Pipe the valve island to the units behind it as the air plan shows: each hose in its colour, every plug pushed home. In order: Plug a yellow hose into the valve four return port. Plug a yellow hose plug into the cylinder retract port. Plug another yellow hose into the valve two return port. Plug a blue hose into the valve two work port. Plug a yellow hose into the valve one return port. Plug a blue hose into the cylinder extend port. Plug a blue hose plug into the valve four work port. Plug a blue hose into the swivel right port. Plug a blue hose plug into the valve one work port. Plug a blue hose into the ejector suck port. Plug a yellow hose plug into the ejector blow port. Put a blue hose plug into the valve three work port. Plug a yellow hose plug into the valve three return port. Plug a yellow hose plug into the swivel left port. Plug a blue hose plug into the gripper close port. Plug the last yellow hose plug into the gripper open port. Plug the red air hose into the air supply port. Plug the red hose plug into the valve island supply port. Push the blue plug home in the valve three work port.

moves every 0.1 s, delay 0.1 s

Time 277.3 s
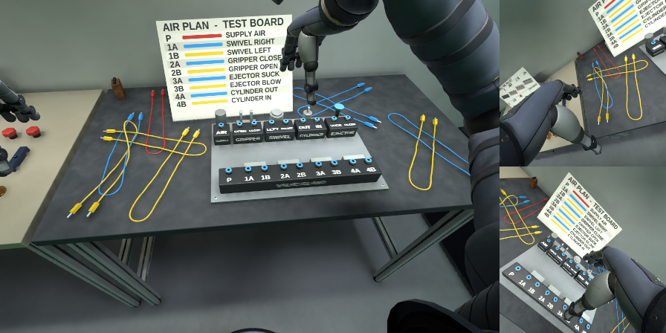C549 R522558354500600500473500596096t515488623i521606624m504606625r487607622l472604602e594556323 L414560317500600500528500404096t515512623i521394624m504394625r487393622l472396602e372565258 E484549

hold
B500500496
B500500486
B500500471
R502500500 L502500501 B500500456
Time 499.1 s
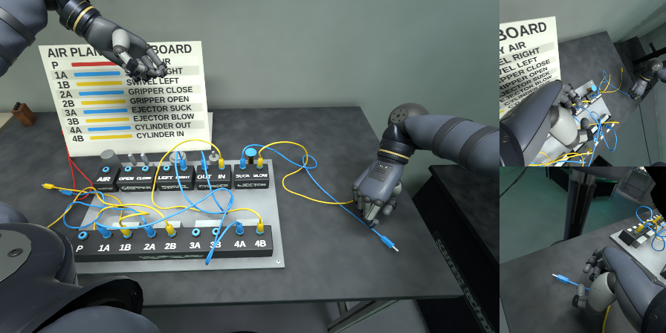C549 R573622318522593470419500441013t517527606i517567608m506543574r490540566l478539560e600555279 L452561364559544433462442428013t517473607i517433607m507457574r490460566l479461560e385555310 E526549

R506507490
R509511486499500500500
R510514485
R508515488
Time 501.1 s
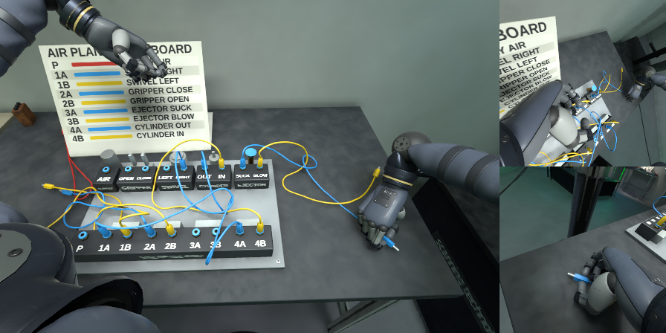C549 R577634311522593469419500441003t517533607i518558609m506543574r490540566l478539560e605561275 L452561364559544433462442428013t517473607i517433607m507457574r490460566l479461560e385555310 E526549

R500494500t502515491i503486490r500500497
R499490500m500500497l501500497
R498486500501500501500t501511495i501490496m500500497r500500497
R497481499502500501500t501507497i501493498m500500497r500500497l501500497e506486496
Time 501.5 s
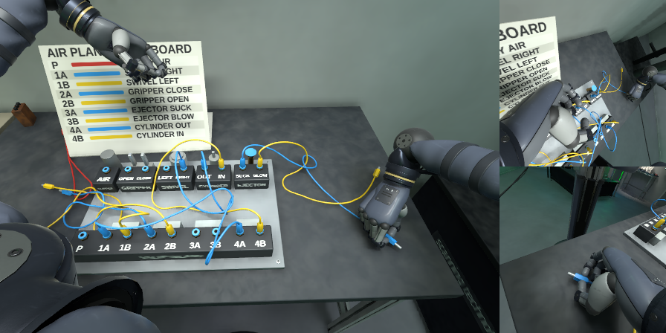C549 R577631310522593469419500441001t518534605i519556606m506543571r490540563l479539557e606559274 L452561364559544433462442428013t517473607i517433607m507457574r490460566l479461560e385555310 E526549

R495472499503500502500m500500497r500500497e508480494
R493463500505500504500m500500497r500500497l500500498
R488454501507499506500m500500497r500500497l500500498
R482448503510499507500t500508496i501492496m500500497l500500498
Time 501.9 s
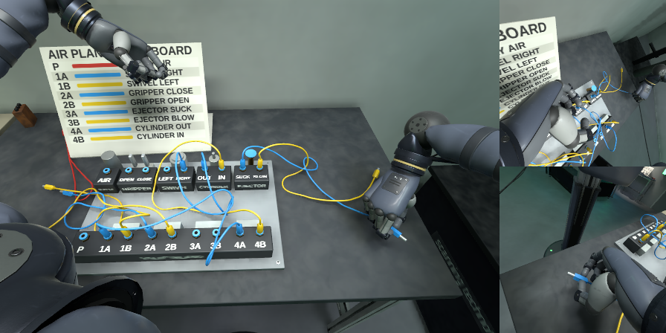C549 R574618311518595476419500441001t518534606i519556608m506543567r490540559l479539554e609552272 L452562364559544433462442428013t517473607i517433607m507457574r490460566l479461560e385555309 E526549

R473450510514499510500m500500497r500501498l500501498
R465457515517499514500t501510494i502491494m500501498
R458466520520498516500t501512493i502489493
R455473524522498517500t502514492i503487491m500501499r499501499l500501499
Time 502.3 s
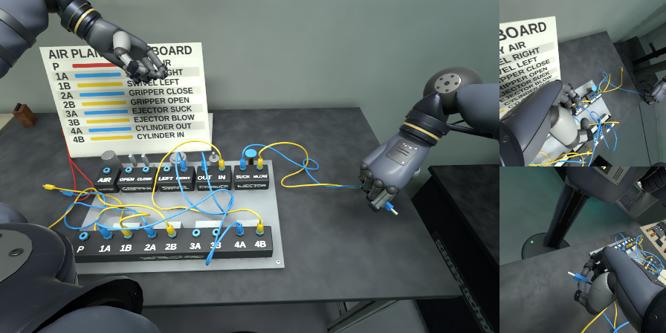C549 R561598317502600498421500439001t518535606i519556608m506544564r491541557l479540552e613543267 L452562364559544433462442428013t517473607i517433607m507457574r490460566l479461560e385555310 E526549

R452480524523498518500t501515491i502486490
R449485521523498519500t502517490i504484489r499501499l500501499
R446488515523498519500r500502499
R443490508522498519500e501515500
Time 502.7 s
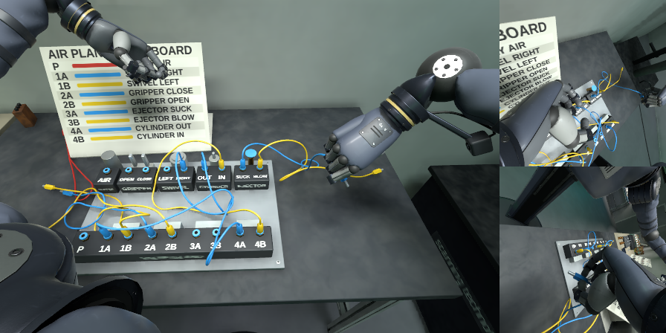C549 R538590327476592530423500437001t518535606i519556608m506545563r490542556l478541551e613545268 L452562364559544433462442428013t517473607i517433607m507457574r490460566l479461560e385555309 E526549

R441493499521499518500
R441496491520499517500
R441499484518498516500
R442501478516498514500
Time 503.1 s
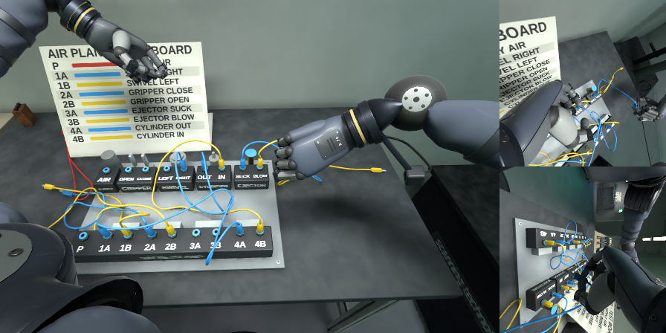C549 R513585327454570554424500435001t518535606i519556608m506545563r490543556l478541551e612551269 L452561364559544433462442428013t517473607i517433607m507457574r490460566l479461560e385555310 E526549

R443505475515499513500
R445508474514499513500
R452511477512498511500
R459514481510499509500
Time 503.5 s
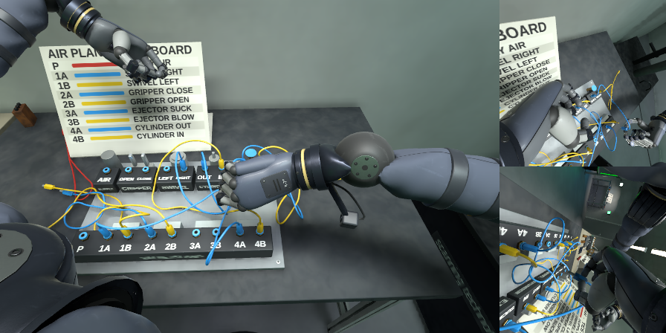C549 R488587317442548566425500434001t518535606i519556608m506545563r490543556l478541551e608556273 L452561364559545433462442428013t517473607i517433607m507457574r490460566l479461560e385555310 E526549

R463518483509499508500
R470527486507498506500
R477535491505499504500
R486536497
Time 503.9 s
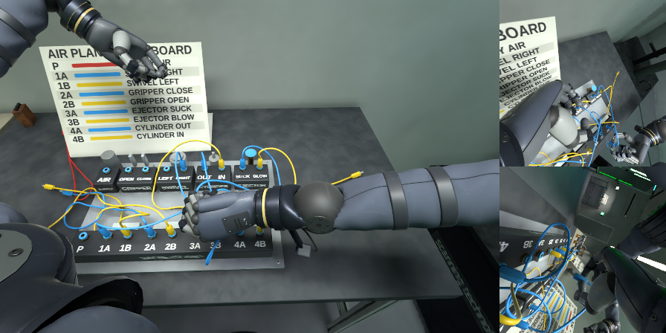C549 R474595311437534570426500433001t519535606i519556608m506545563r490543556l478541551e595544282 L452561364559545433462442428013t517473607i517433607m507457574r490460566l479461560e385555310 E526549

R493530499501500501500e492528506
R496521499501500501500t501515492i503486491e500531501
R498514500t500512494i502488493m500501499e499522500
R498507500t500509496i502491495e499511500
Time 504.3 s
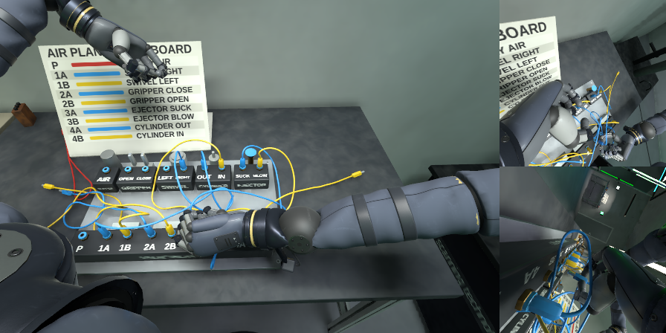C549 R470606311436531571426500433001t519535606i519556608m506545563r490543556l478541551e588551286 L452561364559545433462442428013t517473607i517433607m507457574r490460566l479461560e385555310 E526549

R499503500500499500500e499504500
Re500500500
R501499500e502501499
Re502503499
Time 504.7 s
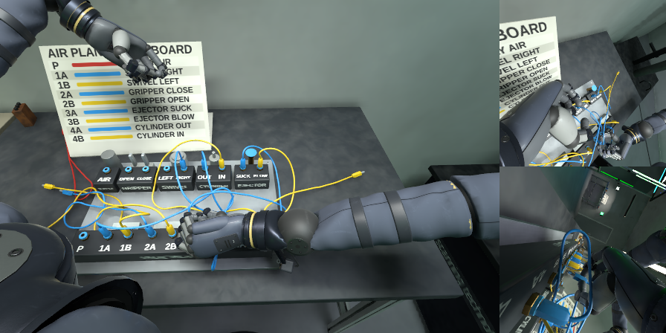C549 R470608311436531570426500433001t518535606i519556608m506546562r490543556l478541551e588554286 L452561364559544433462442428013t517473607i517433607m507457574r490460566l479461560e385555310 E526549

hold
hold
hold
hold
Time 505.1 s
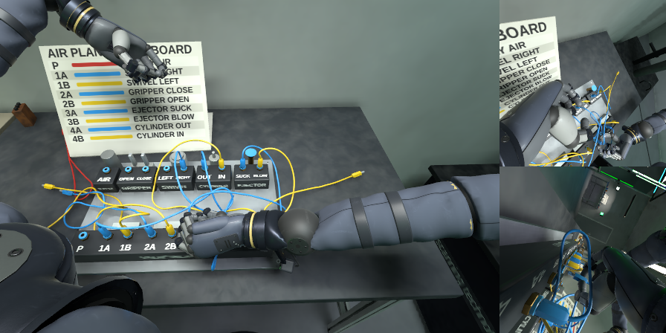C549 R470608311436531570426500433001t518535606i519556608m506546562r490543556l478541551e589554286 L452561364559545433462442428013t517473607i517433607m507457574r490460566l479461560e385555310 E526549

R499502499501500501500
R498505499502500502500
R499506499502500502500
R500505500
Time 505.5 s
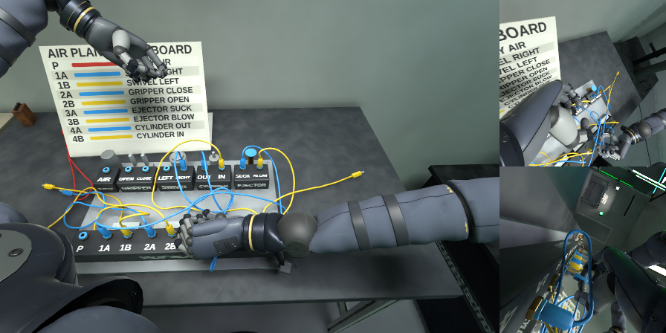C549 R469609311436529571426500433001t518535606i519556608m506546562r490543556l478541551e588556286 L452561364559545433462442428013t517473607i517433607m507457574r490460566l479461560e385555310 E526549

R500505500
R501505499
R502504498
R502503497t501510495i501489494m500499501
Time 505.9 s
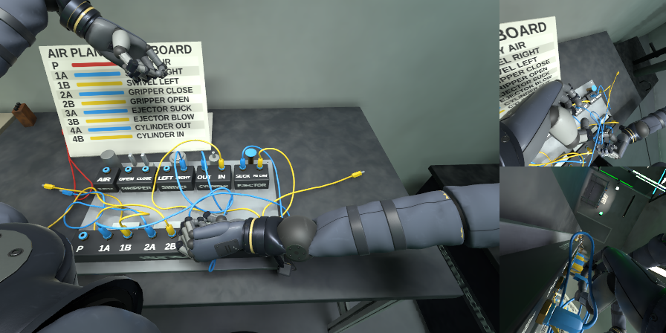C549 R470611311435528571426500433001t518535606i519556608m506546562r490543556l478541551e589559286 L452561364559545433462442428013t517473607i517433607m507457574r490460566l479461560e385555310 E526549

R502504498497500497500t502512494i502488493
R501505499494500495500t502514493i503486492
R500506499493500494500t502516492i503484490
R500507499493500494500t503517490i504482488
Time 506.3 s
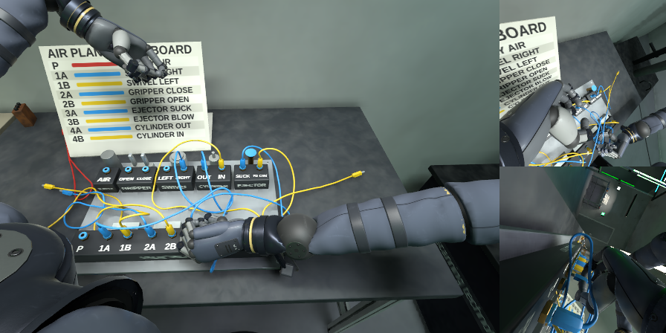C549 R470612310437534570426500433001t517535606i518557609m506545563r490543556l478541551e588557286 L452561364559545433462442428013t517473607i517433607m507457574r490460566l479461560e385555310 E526549

R501509499494500495500t503519489i504481486
R502511500495500495500i504480486
R502511500
R501511500
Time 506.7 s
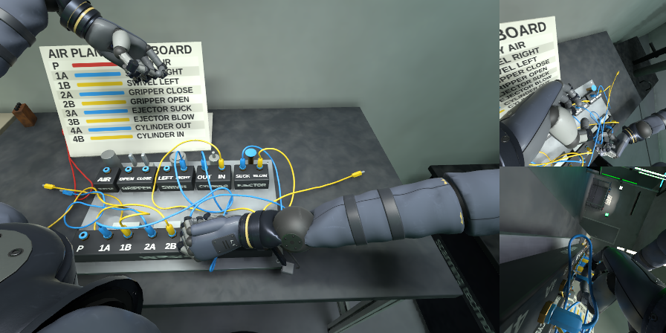C549 R470613311439543567426500433000t514536606i518557610m506545563r490543556l478541551e586554287 L452561364559545433462442428013t517473607i517433607m507457574r490460566l479461560e385555310 E526549

R501511500
R502511500
hold
hold
